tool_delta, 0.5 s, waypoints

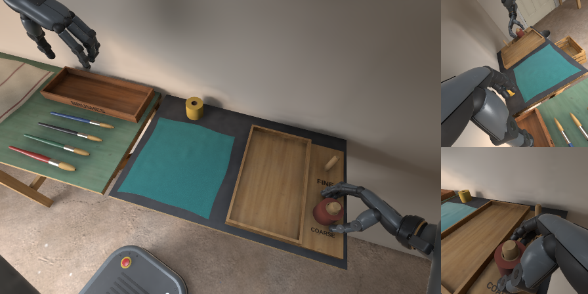R 295 538 165, -67 74 4, 7 0 100, 66, tips 17 5 124, 27 88 125, 6 88 125, -16 88 121. L -326 351 450, 1 100 0, -98 1 20, 75, tips 17 -1 124, 28 -93 125, 6 -93 125, -17 -93 121. Base. Camera 1438, 4 85 53, 100 -5 0

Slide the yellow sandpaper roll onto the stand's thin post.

R537502463501499498501t500500500i500500500m500500500r500500500 L500500500500500500501t500500500i500499500m500500500r500500500 B500500500
